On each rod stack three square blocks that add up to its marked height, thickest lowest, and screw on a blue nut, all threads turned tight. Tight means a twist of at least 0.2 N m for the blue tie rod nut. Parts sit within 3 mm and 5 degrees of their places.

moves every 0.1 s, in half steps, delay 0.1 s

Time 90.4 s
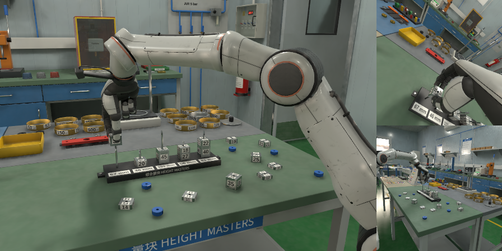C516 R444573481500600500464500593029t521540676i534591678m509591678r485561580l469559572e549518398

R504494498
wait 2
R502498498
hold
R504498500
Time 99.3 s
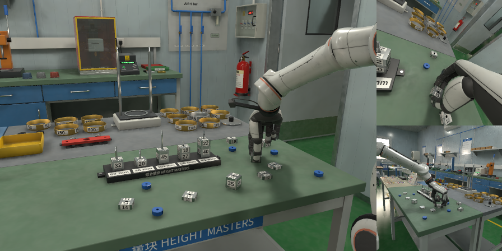C516 R560600508500600500516500599030t522540677i534591678m509591678r486557592l470556583e590502382

R498496498t503529490i498484495m499484494r500500496l501501496
R490486497500498500500t502527492m499485495r500500496
R476472494t502526492i498485496m500486495r500501496l501501497
R457450489500494500500t502525492i498486496m500487495r500501496l500501497
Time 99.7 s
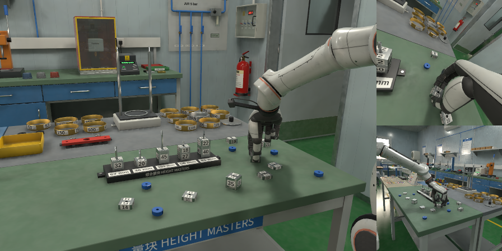C516 R558599508500600500515500599029t521540676i534590678m509590678r486557587l470557578e590502381

R439432484500492500500t502522494i498488497m500488496r500501496l500501497
R429420483500490500500t502520495i499489497m499490496r500501496l500501497
R423418480498490500500t502518495i499490497r500501497l500501497
R421418480498490500500t501516496i499491498m499491497r499501497
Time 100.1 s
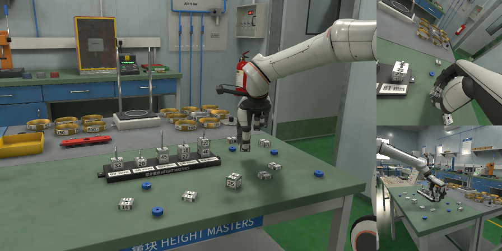C516 R547587505500600501510499599029t521540676i534590678m509591678r486558582l470558575e590501379

R423420480498488502500t501515496i498492498m499492497r499502498
R421424480498488502500
R417430480500488502500t501514497i499493498m500493497r500502499
R407444477500488502500
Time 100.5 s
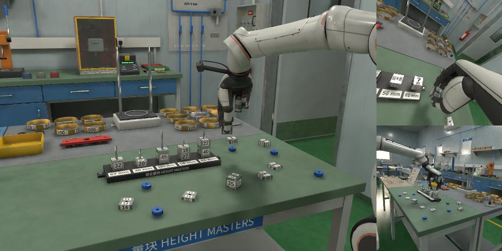C516 R527568500501600500501500600030t521539676i534590678m509591678r486560580l469559572e587502381

R404460475498486502500i499492498
R398478475498486502500
R398492475500486502500
R398498475500486502500
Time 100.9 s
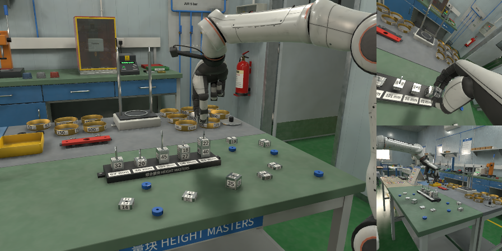C516 R509561496501600500493500600030t521539677i534590678m509590678r486561579l469559572e582503385

R398498475500486502500
R400498475500486502500t501514497i499493498
R398498473500486502500
R400498475500486504500
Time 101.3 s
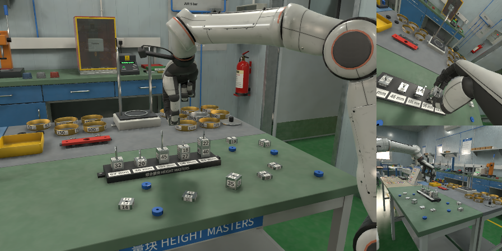C516 R483561490501600500481500598030t521539677i534590678m509590678r486561579l469559572e569507392

R398498475500486504500i499494498
R400498475500486502500
R402498475500486502500
R411510478500486504500t502515496i499493498
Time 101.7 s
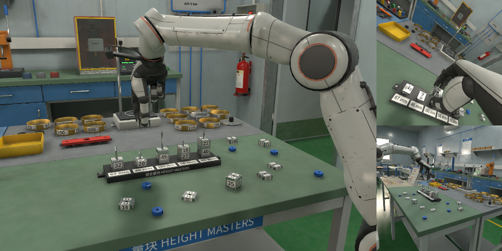C516 R460562485502600500471501596030t521539677i534590678m509590678r486561579l469559572e555514397

R425524481500488504500
R449540488t502516496
R471550492502496502500t501517496i499492498m499492497
R490542497t501518496i499491498
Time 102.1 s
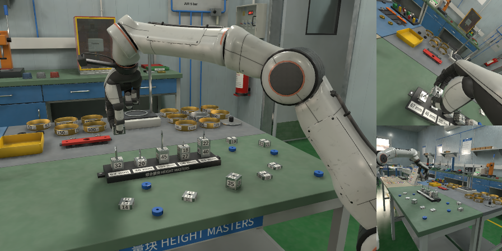C516 R445567481501600500465501593030t522539677i534590678m509590678r486561579l469559572e548519399

R500526498
R504510500t501517496
R504502500500500502500t501516496i499492497
Rt501514497i499493498m500493498
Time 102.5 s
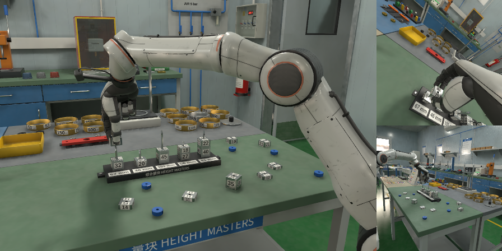C516 R444575481501600500463500593030t522539677i534590679m509590678r486561579l469559572e548518398

Rt501513497m500494498
hold
hold
Rt501512497
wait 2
Ri499494499
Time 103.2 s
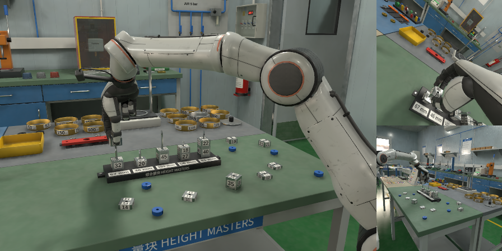C516 R444575481500600500463500593030t522539677i534590678m509591679r486561579l469559572e549518398

Rt501513496i499494498
R504494498
Rt501513497
Rt501518496i499491498m499491497
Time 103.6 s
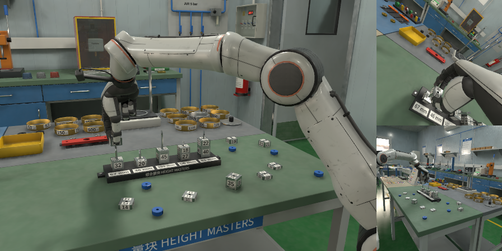C516 R444575481500600500463500593030t522539676i534591678m509591679r486561579l469559572e549518398

Rt502525493i498488496m499488495
Ri498487496
Rt502523494i498488497
R502498500t502522494m500489496
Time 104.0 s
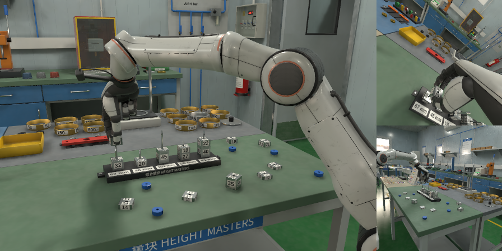C516 R444574481500600500463500593029t522540676i534590678m509590678r486561579l469559572e549518398

R502500500502500500500
R502500500t501520495i499489497m500490496
R500498500504500500500t501518495i499490497m499491496
Rt501517496i499491498m499491497
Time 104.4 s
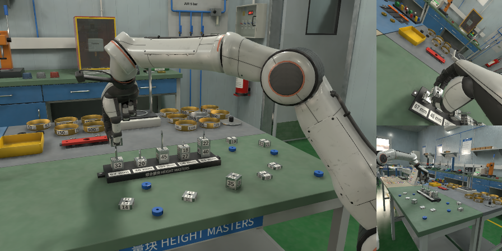C516 R444575481500600501464499593030t521539676i534590678m509590678r486561579l469559572e549518398

Rt501516496i499492498m499492497
Rt501515496
Rt501514497
Ri499493498m500493498
Rt501513497
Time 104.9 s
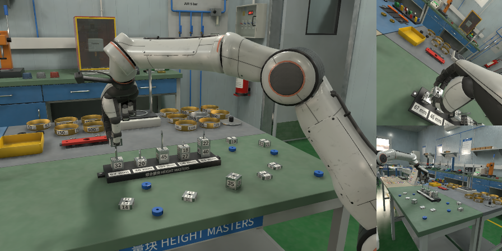C516 R443575481500600502464498593030t521539677i534590679m508590678r486561579l469559572e549518398

Rm500494498
Rt501512497i499494498
hold
R504498498498500502500t501511498
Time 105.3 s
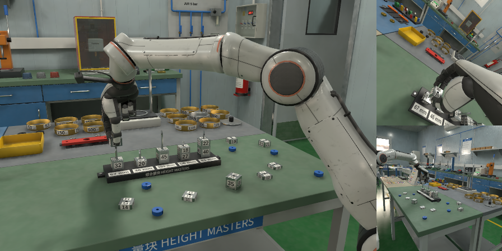C516 R443575481500600502464498593030t521539677i534590678m509590679r486561579l469559572e549518398

R504498500496500504500t501513497
R504502500t501515496m500493497
R502504500
R502508498i499493498
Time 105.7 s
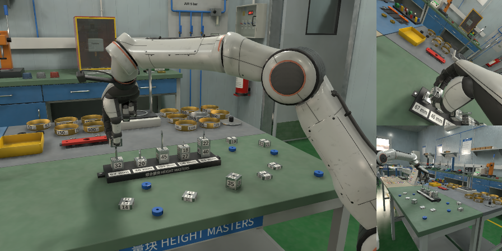C516 R444576481499600500464499593030t521539677i534590678m509590679r486561579l469559572e549518398

R502510498t502516496i498492498m499492497
R504512498t502518496i498491498m499491497
R502516500
R502526500
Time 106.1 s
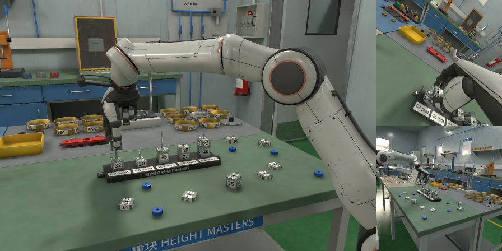C516 R444579481499600500464499593030t522539676i534590679m509590679r486561579l469559572e549518398

R502536498t501513497i499493498m500493497
R502532498t500504499i500498499m500498499
R504520498t500499500i500501500m500501500
R504506498t500499500m500501500
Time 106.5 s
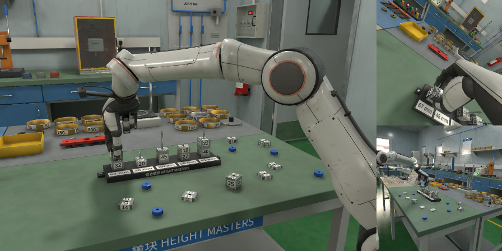C516 R443587481499600500463499593031t521538677i534591679m509591679r486561579l469559572e549518398

Rt500499500i500502500m500502500
R502500500t500498500i500502500m500502500
R502500500t500494500i500507500m500507500r500499502l500499502
Rt500491500i500510500m500510500r500496504
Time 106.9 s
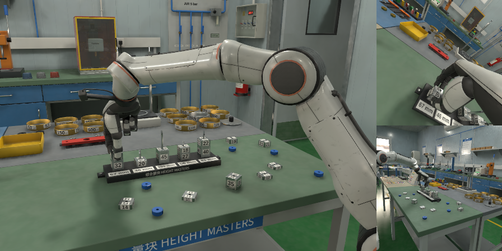C516 R444587481499600500463499593035t522537677i534593679m509593679r486561579l469559572e549518398

Rt500494500m500508499r500497508l501497507
Rt500499500i500503499r500499506l501499504
R502496498m500500499r500500504l502497505
R502490498r500500503l501498504
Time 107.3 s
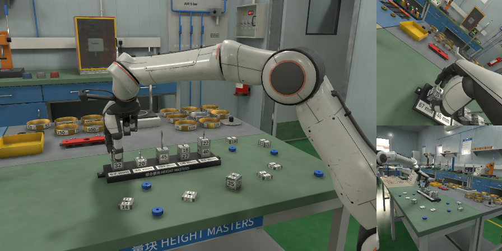C516 R444587481499600500463499593051t521530677i534602678m509603678r486558587l469557578e549518398

R502482498r500500503l501498504
R502472500r500500503
R502468500r500500503l500501502
R502470500r500500503
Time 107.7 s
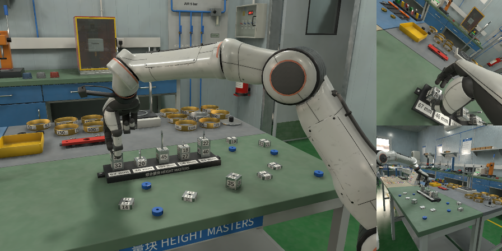C516 R443583481499600500463499593050t521531677i534602678m509602678r486557591l470554583e549518398

R502478498l500501502
R502488498
hold
hold
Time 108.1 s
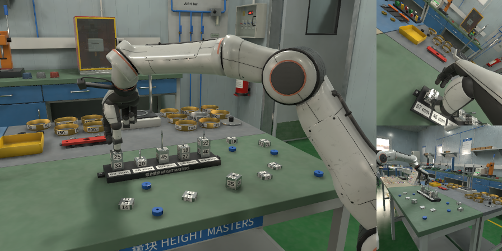C516 R443580481499600500464499593050t521531677i534602678m509602678r486557594l470555585e549518398

hold
Rt500499500i500503501m500499500
Rt500489502i498514503m499488495
Rt500473502i495530502m498465467
Rt500466500i493537498m499465446
Rt500466497i492530496m499479446
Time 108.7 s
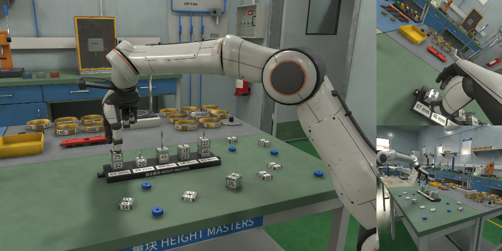C516 R443580481499600500464499593067t521512679i531625681m508574656r486557594l470555585e549518398

Rm501494464
Ri495506498m502496487
Rt500497499m501499492
hold
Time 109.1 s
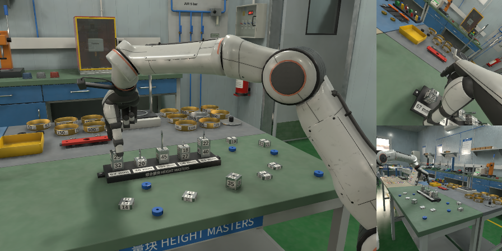C516 R443580481499600500464499593098t521486676i523648676m508562610r486557594l470555585e549518398

hold
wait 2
R504496500t500504501i500496501
R512494501500498500500t500511502i500487502
R526492502t500516501i500483501
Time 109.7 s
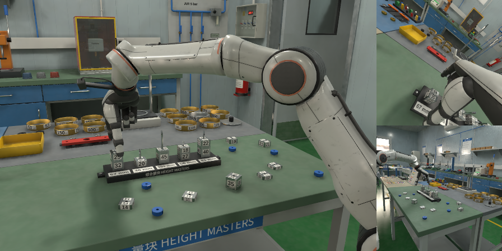C516 R444580481499600500463499593096t521487676i522646677m509562605r486557594l470555585e550517398

R548490503t500513500i500486500
R568486507500498500500t500510500i500488500
R588486508t500511500i500487500
R600488509500498500500t500514500i500486500
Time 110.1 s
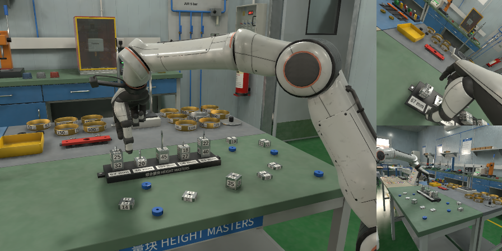C516 R455578483499600501462499592069t522504677i522626678m509562605r486557594l470555585e560511395

R604492509500496500500t500511500i500487495
R605496512t500510499i500487486
R603498511498498498500t500509495i501488480
R604498509498498498500t500510487i500496490
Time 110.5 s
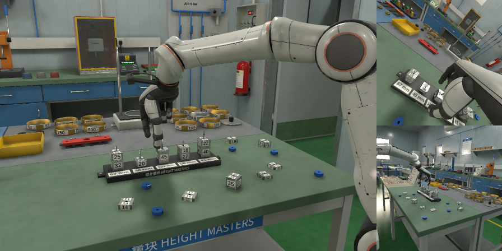C516 R477577485498600501460499592044t522519676i522605667m509562605r486557594l470555585e575505388

R604496509500498498500t501509483i501497493
R625498521500502496500t500504490
R617502518496502500500t501505490
R601498511498500500500t500505498i500497499m500500499r500500499l500500499
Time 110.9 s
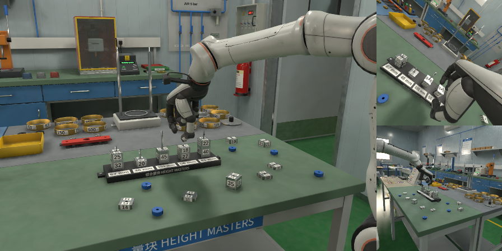C516 R500577487499600501457499590031t522529660i523600657m509562605r486557594l470555585e587502380

R602498509t500501498i500500499m500499500r499500500l501500500
R603498511500498498500t499501502i500498499m500500499
R603498511t501500497i500501500m500500501r500500501
R601498511498498498500
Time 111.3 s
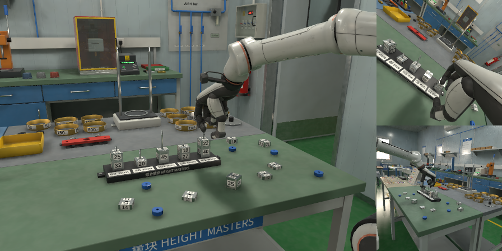C516 R522577490498600501456499590027t522532658i524599656m509562605r485557594l470555585e593501372

R603498511498498498500
R603498511500498498500
R602502509500496498500
R601508511
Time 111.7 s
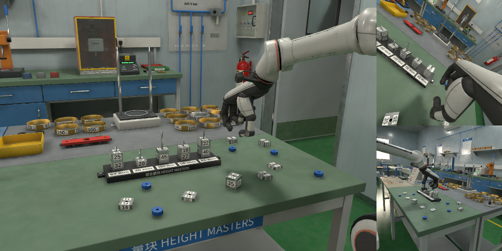C516 R544577492499600501454499589027t523533655i524600656m509562606r486557594l470555585e595501366

R599524511498498498500
R593542511
R582564510500498498500
R566576507
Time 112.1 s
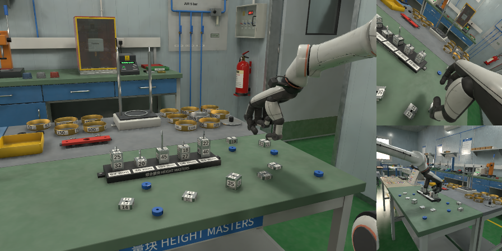C516 R563582494499600500452499588027t523533655i524600656m509562606r486557594l470555585e594501366

R546578503
R528572502
R512552499500500498500
R504532498
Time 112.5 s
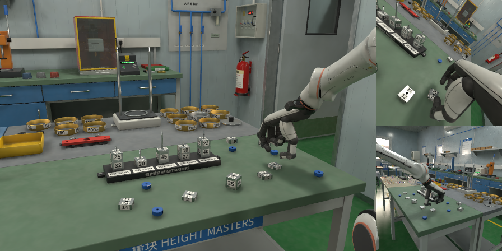C516 R574600495499600500451500587027t523533655i524600656m509562606r486557594l470555585e594501373

R502512498
hold
R500498500
hold
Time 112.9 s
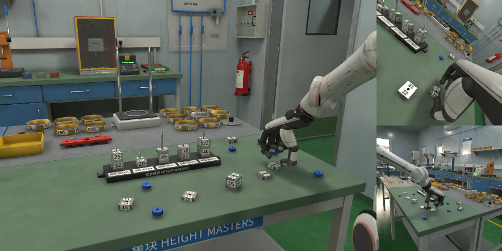C516 R574603495500600500451500587027t523533655i524600656m509562606r486557594l470555585e594501373

R500500500
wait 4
R498500500
hold
hold
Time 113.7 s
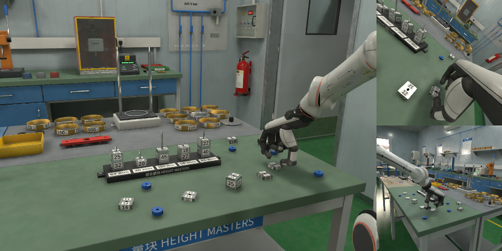C516 R574603495500600500451500587027t523533655i524600656m509562606r486557594l470555585e594501373

hold
R500504498
R500510496
R500516496
R500518498
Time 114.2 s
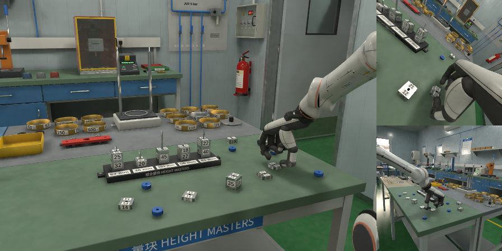C516 R574605495500600500451500587027t523533655i524600656m509562606r486557594l470555585e594501374

R500516498
R500510498
R500504500
R500502500
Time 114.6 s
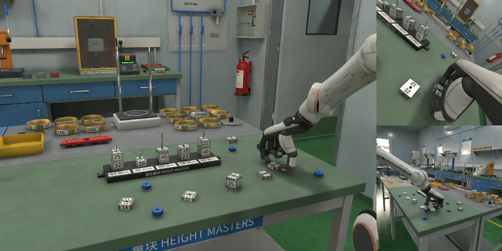C516 R574608495500600500451500587027t523533655i524599656m509562606r486557594l470555585e594501375

Ri500501501
Rt500505500i500498501
Rt501510500i501493501
Rt500503500i500500501
Rt500502499i500498499m500500498r500500498l500500498
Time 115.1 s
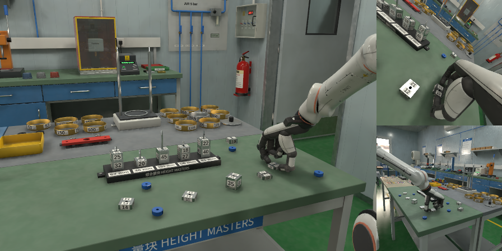C516 R574608495500600500451499587018t524539655i524595656m509562606r486557594l470555585e594501375

Rt500503498i500497498m500499495r500500496l500500496
R500502498t501505498i501495498r500500496l501500496
Ri501496499m500500495r500500496l501501496
Rt500504500i500496500m500500495r500500496l501501496
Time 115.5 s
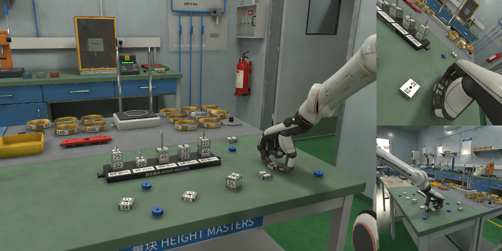C516 R574608495500600500451500587015t524541653i524594655m509561602r486557590l470555581e594501375

Rr500500496
Rt500504499m500500496r500501496l500501497
Rt501505499i501495499m500500496r500501496l500501497
Rm500500496r500501496l500501497
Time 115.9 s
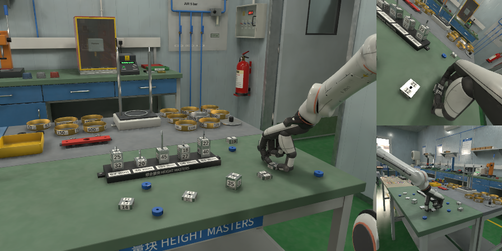C516 R574608494500600500451500587015t524542654i524593655m509561595r486558585l470557577e594501375

Rm500500496r499501496l500501497
hold
Rm500502498r499502498l500501498
hold
